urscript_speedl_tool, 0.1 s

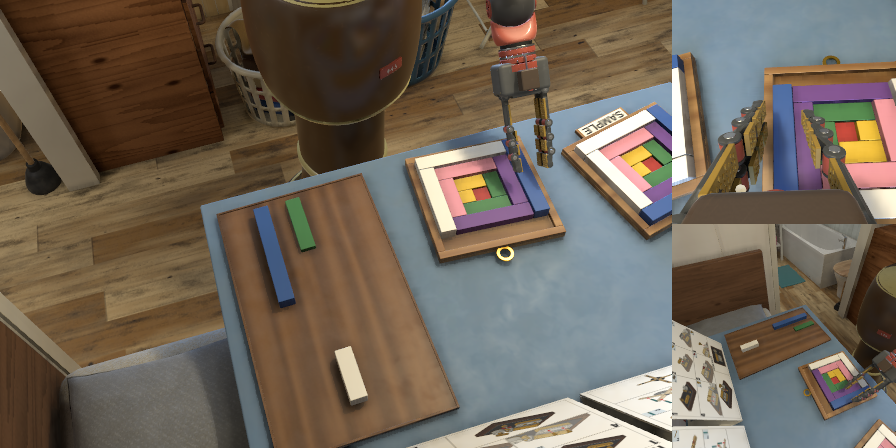R 302 959 760, 15 72 -68, -98 0 -21, 40. Camera 1046, -5 84 55, 100 6 0

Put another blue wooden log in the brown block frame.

speedl(in_tool([0.112, 0.096, -0.040, -0.12, 0.05, -0.05]), a=5)
rq_move(171)
